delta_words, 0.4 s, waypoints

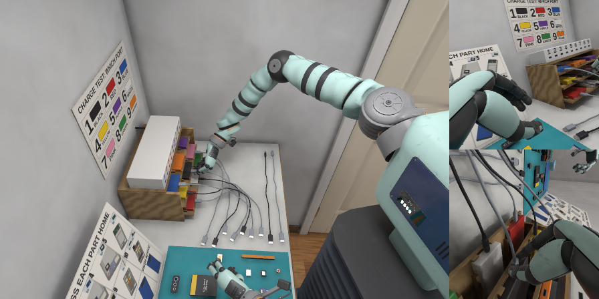R -98 781 669, -71 70 0, 1 1 -100, 4, tips 12 28 105, 13 51 107, 6 38 56. L 2 733 297, -16 69 70, 84 47 -26, 26, tips 13 -20 104, 18 -58 105, 4 -58 105. Base. Camera 875, 0 71 70, 100 0 0

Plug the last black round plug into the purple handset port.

R right 0 open 8t500495500i499505498m500500502 L near 1 open 1t500500500i500500500m500501500 B500501500
